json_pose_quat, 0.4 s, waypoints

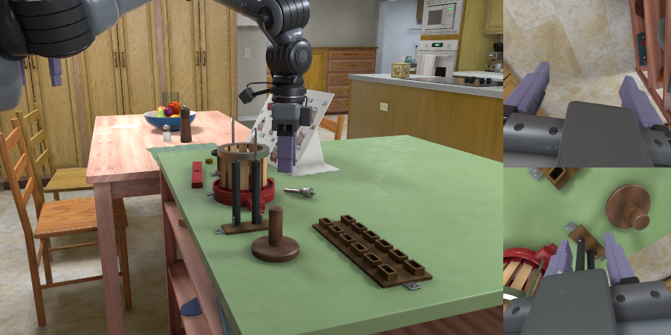R 232 -597 155, 0 0 -100, -100 1 0, 44. L 387 63 298, 0 0 -100, 0 -100 0, 94. Base. Camera -613 -698 380, 94 19 -27, 20 -98 0
{"right": {"position": [0.232, -0.597, 0.155], "rotation": [0.001, 0.703, -0.711, -0.002], "gripper": 0.044}, "left": {"position": [0.387, 0.063, 0.298], "rotation": [0.000, 1.000, 0.000, 0.000], "gripper": 0.094}, "base": [0.000, 0.000, 0.000]}

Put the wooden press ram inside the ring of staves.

{"right": {"position": [0.147, -0.588, 0.125], "rotation": [0.000, 0.703, -0.711, -0.004]}}
